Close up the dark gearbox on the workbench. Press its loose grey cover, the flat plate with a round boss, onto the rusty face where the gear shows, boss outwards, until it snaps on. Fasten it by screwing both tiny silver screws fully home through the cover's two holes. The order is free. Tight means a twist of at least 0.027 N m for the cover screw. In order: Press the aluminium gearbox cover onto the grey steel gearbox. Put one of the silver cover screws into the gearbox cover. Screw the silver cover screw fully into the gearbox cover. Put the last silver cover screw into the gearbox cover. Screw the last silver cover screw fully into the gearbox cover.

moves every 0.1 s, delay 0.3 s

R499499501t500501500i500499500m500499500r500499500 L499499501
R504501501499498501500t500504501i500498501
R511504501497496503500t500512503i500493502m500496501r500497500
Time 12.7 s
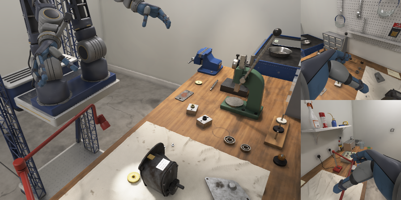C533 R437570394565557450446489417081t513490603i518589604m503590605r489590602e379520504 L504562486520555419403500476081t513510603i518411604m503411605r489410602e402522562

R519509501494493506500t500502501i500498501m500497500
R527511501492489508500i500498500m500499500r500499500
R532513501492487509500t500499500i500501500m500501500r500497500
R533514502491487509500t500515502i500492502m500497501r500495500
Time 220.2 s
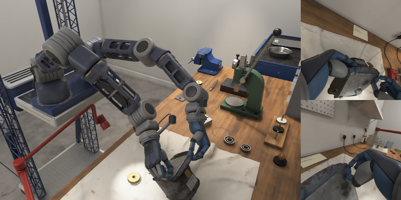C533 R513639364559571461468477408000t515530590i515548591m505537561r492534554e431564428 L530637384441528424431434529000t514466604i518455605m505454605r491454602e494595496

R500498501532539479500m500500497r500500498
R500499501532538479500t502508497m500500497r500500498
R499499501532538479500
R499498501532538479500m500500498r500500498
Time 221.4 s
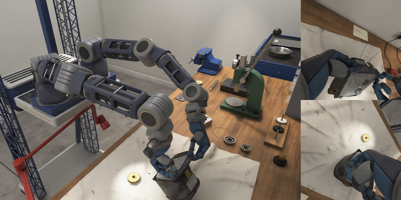C533 R513639364559571461449570550000t515530590i515548592m506538553r492535548e436588419 L530637384442528424431434529000t514466604i518454605m505454605r491454602e494595496

R499499501502503498500t500502499i500498499
R499499501504506497500t500499500i500501500r500499501
R499499501501501500500t500497500i499503500
R499499501494493504500t500496500i499504500
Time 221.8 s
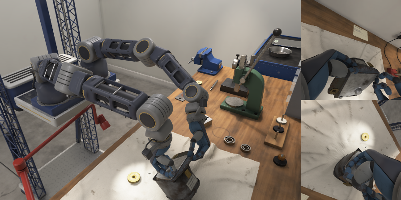C533 R513639364559571462450570551000t515530590i515548592m506538553r492536547e436588419 L530637383441528424431434529000t514466604i518455605m505454605r491454602e494595496

R499499501483480511500
R498499501473468517500t500499500m500500501r500500501
R498499501469463520500t500499500m500499504r500499504
R497499500468462521500m500498506r500499505
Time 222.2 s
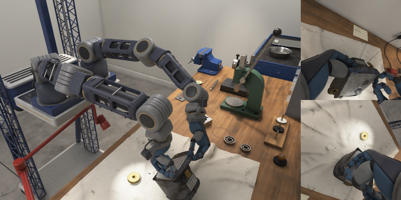C533 R513639364559571461445570546005t515527590i515551592m506538553r492535548e436586420 L530637383441528424431434529000t514466604i518455605m505454605r491454602e494595496

R498499500468462521500i500500499m500499506r500499505
R499499500469462521500m500500505r500500504
R499499500469462521500m500500504e496480509
R498499500468462521500m500500502
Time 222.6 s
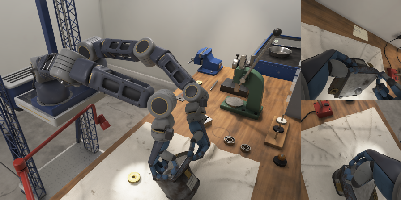C533 R513639364559571461419553475006t515526590i515553592m506536557r492534552e433574423 L530637383441528424431434529000t514466604i518455605m505454605r491454602e494595496

R498499500468462520500m500500501
R500499500470465519500t500504500i501495500m500500501
R500500501480476513500
hold
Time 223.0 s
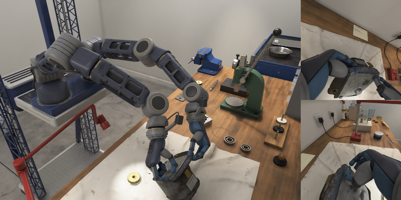C533 R512639364559571461443503418006t515526590i515553591m506536562r492534555e432565428 L530637384441528424431434529000t514466604i518455605m505454605r491454602e494595496

R499498500509512493500t500503500i499500500e500504497
R500498500524530484500t500498501i500499500
R500499500531538480500t500501499i500497498m500500499
R500499501532539479500t501504497i501493497m500500497r500500498
